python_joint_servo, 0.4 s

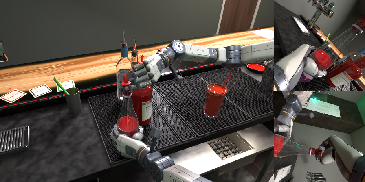R joints 60 17 -53 74 -75 36 66, 585 105 313, 76 53 -37, -47 85 25, 6, tips 15 32 124, 16 61 125, 7 45 63, -10 43 56, -22 41 51. L joints 35 38 -60 69 -140 -11 -85, 588 104 126, 37 -90 -23, -92 -38 0, 69, tips 15 -7 124, 21 -91 126, 4 -90 126, -13 -92 122, -28 -90 109. Torso joints 867. Camera 332 622 682, 33 -76 -56, -92 -39 0
right.servo_j([1.050, 0.289, -0.924, 1.289, -1.315, 0.635, 1.149])
right.gripper.move(0.006)
right.move_thumb(0.015, 0.032, 0.124)
right.move_index(0.016, 0.061, 0.125)
right.move_middle(0.007, 0.045, 0.063)
right.move_ring(-0.010, 0.043, 0.056)
right.move_little(-0.022, 0.041, 0.051)
left.servo_j([0.619, 0.659, -1.046, 1.211, -2.447, -0.187, -1.486])
left.gripper.move(0.069)
left.move_thumb(0.015, -0.007, 0.124)
left.move_index(0.021, -0.091, 0.126)
left.move_middle(0.004, -0.090, 0.126)
left.move_ring(-0.013, -0.092, 0.122)
left.move_little(-0.028, -0.090, 0.109)
torso.move(0.867)

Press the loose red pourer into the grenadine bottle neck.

right.servo_j([1.057, 0.289, -0.925, 1.281, -1.317, 0.642, 1.142])
right.gripper.move(0.000)
right.move_thumb(0.018, 0.047, 0.120)
right.move_index(0.019, 0.044, 0.119)
right.move_ring(-0.010, 0.044, 0.056)
right.move_little(-0.021, 0.041, 0.052)
left.servo_j([0.622, 0.660, -1.051, 1.210, -2.445, -0.186, -1.481])
left.gripper.move(0.053)
left.move_thumb(0.013, -0.024, 0.123)
left.move_index(0.020, -0.089, 0.126)
left.move_middle(0.005, -0.080, 0.125)
left.move_ring(-0.012, -0.087, 0.122)
left.move_little(-0.028, -0.089, 0.109)
